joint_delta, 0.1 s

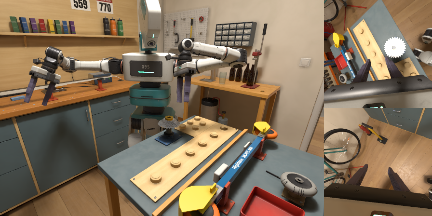R joints 89 83 -71 112 -108 91 -51, 475 -485 202, 44 -25 -87, -86 16 -48, 77. L joints 120 65 -90 134 -83 93 12, 384 243 224, 37 1 -93, -78 -54 -31, 55. Torso joints 362. Base. Camera 1165 279 481, -92 -16 -36, -17 99 0

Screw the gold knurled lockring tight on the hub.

R500500500500499500500500 L516533497472491526476500 B500500500
